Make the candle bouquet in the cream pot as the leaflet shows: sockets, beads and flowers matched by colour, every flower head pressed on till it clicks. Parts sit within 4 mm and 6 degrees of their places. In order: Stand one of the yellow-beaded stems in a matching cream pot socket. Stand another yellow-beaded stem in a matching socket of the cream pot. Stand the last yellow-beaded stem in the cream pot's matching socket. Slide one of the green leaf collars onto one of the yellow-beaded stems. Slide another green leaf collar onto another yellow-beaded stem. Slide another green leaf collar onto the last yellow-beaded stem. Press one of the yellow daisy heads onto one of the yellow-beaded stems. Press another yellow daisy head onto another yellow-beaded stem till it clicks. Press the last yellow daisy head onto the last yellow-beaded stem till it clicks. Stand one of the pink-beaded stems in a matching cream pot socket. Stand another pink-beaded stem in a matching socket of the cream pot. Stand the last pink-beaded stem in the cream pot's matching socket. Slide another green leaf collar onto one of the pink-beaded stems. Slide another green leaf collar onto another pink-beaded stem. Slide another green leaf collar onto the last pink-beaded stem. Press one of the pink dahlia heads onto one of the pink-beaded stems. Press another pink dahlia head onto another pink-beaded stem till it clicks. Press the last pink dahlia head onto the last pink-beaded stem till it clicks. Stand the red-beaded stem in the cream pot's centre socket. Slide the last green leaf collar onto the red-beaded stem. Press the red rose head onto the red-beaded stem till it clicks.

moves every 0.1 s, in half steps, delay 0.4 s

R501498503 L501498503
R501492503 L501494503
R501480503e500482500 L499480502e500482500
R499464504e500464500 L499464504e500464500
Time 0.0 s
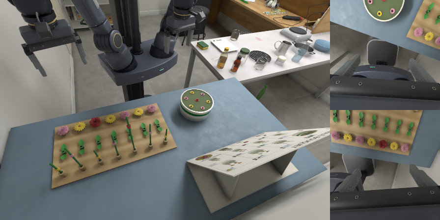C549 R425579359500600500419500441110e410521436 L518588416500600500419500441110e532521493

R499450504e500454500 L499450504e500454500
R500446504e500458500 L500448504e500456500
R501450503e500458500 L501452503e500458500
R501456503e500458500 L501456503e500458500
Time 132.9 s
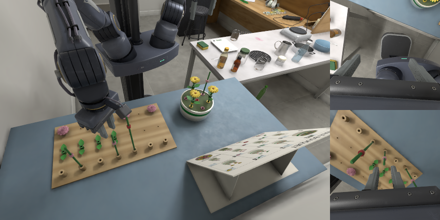C549 R462606319500600500459500409026e425531386 L547571462500600500419500441110e536508540

R499544502
R499530502500498500474
R497514501
R499506502
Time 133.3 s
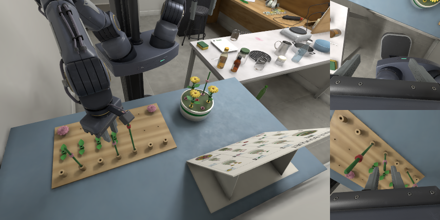C549 R463613318500600500459500409026e425534384 L547571462500600500419500441110e536508540

R499500502
hold
hold
hold
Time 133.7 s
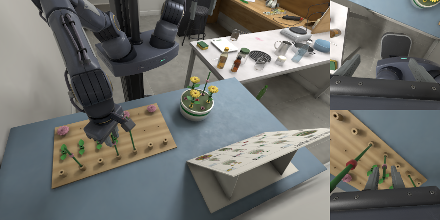C549 R463619318500600500460500408026e425536382 L547571462500600500419500441110e536508540

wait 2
R499484502
R499468502
R501450503
R500436504
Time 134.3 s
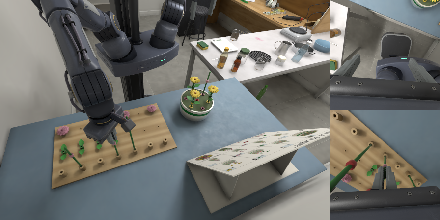C549 R463619318500600500460500408005e425536382 L547571462500600500419500441110e536508540

R501424513
R506414528
R515422555
R528440577
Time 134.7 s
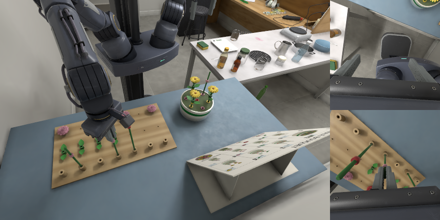C549 R463613318500600500460500408005e425534384 L547571462500600500419500441110e536508540

R554456575
R580464564
R593470554
R596472551
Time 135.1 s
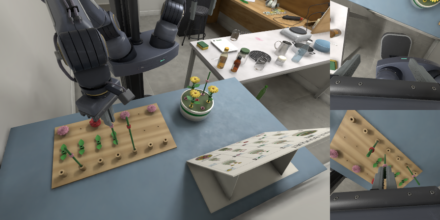C549 R465596324500600500460500408005e424526390 L547571462500600500419500441110e536508540

R597470549e542502497
R597470549e547506495
R597470549e553506497
R599472549e561508498
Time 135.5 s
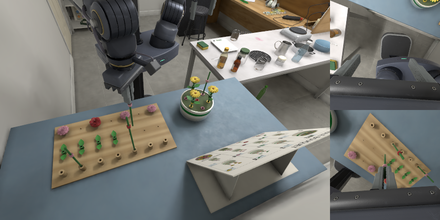C549 R480588338500600500460500408005e428520396 L547571462500600500419500441110e536507539

R597472549e565510500
R597472549e569512504
R593472547e572516507
R593472547e578520509
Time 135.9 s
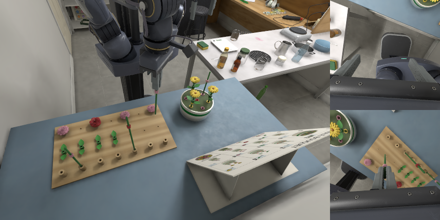C549 R501582348500600500460500408005e439521396 L547571462500600500419500441110e536508540

R595472548e587526515
R595476548
R589492546
R580514542
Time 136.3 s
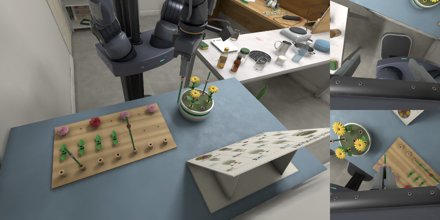C549 R522576358500600500460500408005e453523396 L547571462500600500419500441110e536508540

R560542532
R538560519
R514556508
R503538503
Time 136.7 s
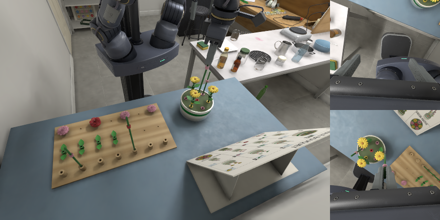C549 R542572368500600501460500408005e473530401 L547571462500600500419500441110e536508540

R497518501
hold
hold
hold
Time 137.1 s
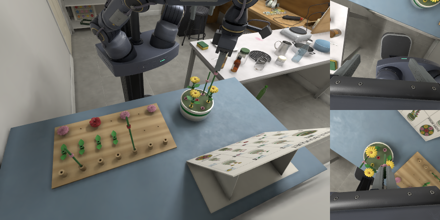C549 R552583373500600500460500408005e480534402 L547571462500600500419500441110e536508540

hold
hold
R496500500
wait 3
R497510501
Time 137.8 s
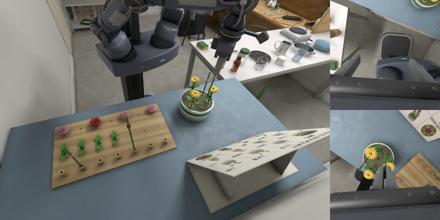C549 R552585373500600500460500408005e479534401 L547571462500600500419500441110e536508540

R496524500499500497500
R495542502
R495552502499502497500
R495552502499500497500
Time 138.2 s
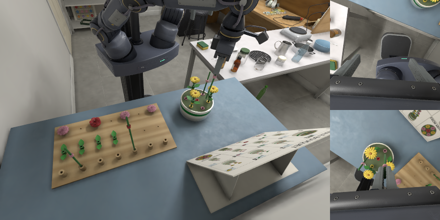C549 R552586373500600500460500408005e479534401 L547571462500600500419500441110e536508540

R496542500499500497500
R496532500
R497526501
R499530502e501514487
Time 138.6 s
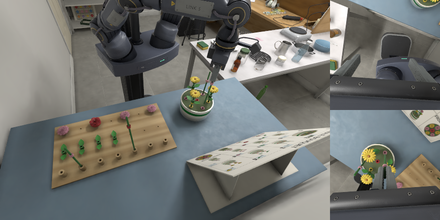C549 R551595373501600500460500409005e476534399 L547571462500600500419500441110e536508540

R499536502
R497536501
R497528501
R497514501
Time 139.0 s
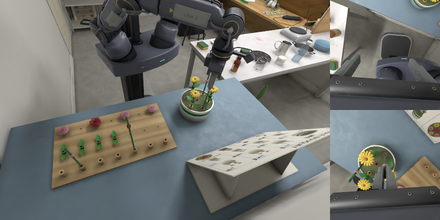C549 R551603373502600499460500408005e475535398 L547571462500600500419500441110e536508540

hold
hold
R497500501500500500521
hold
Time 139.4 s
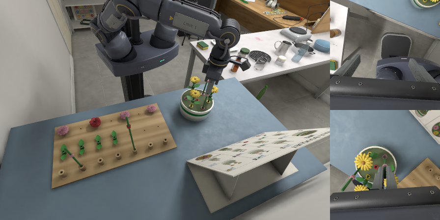C549 R551610373502600499460500408005e475537396 L547571462500600500419500441110e536508540

hold
hold
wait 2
R497494501
R497482501
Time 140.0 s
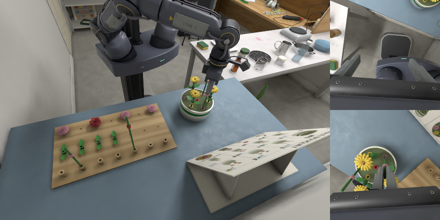C549 R551610373502600499460500408012e476538395 L547571462500600500419500441110e536508540

R497468501
R499452502
R499440502
R495430502
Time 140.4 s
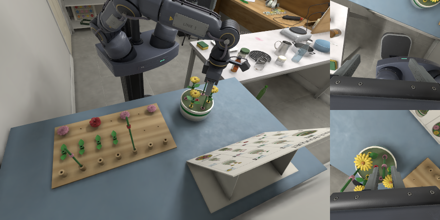C549 R551610373502600499460500409026e475538395 L547571462500600500419500441110e536508540

R484428507500502500500
R461450517
R436482522
R416504501500502500500
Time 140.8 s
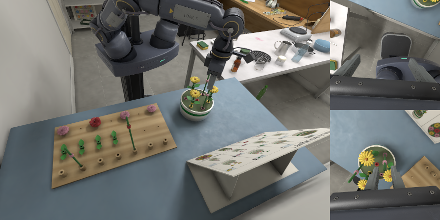C549 R551600373502600499460500408026e475535397 L547571462500600500419500441110e536508540

R404508475
R402510453502502501500
R400508442501502503500e429490485
R403508440
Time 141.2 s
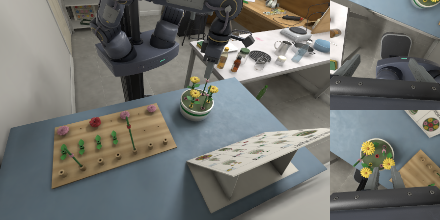C549 R544591376502600499459500409026e467527399 L547571462500600500419500441110e536508540

R403506440500502500500
R402506438
R402506438499502502500
R402508438501502503500
